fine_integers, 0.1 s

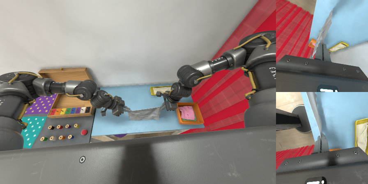R 356 -195 261, 0 21 -98, 100 -1 0, 2. L 357 38 261, -1 -61 -79, 98 15 -13, 2. Base. Head -5 57. Camera 120 -6 839, 54 -5 -84, -9 -100 0
35575,-19523,26078,-21253,-20973,-2193,192,35739,3818,26095,16751,20460,-7100,182,0,0,0,-855,9954

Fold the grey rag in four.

36486,-19602,24865,-21246,-20992,-2217,34,36758,3831,24882,16739,20455,-7083,0,4,0,-2,-830,9956
